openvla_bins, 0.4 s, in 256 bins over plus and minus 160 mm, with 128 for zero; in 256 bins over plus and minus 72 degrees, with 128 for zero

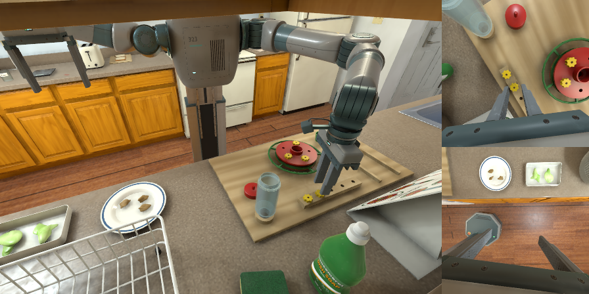R -481 -187 624, 3 80 59, -98 16 -16, 128. L 294 110 598, 3 80 60, -2 -60 80, 33. Base. Camera 519, -3 -81 -59

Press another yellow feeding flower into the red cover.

128 128 128 128 128 128 255 128 130 129 128 128 128 67 128 128 128
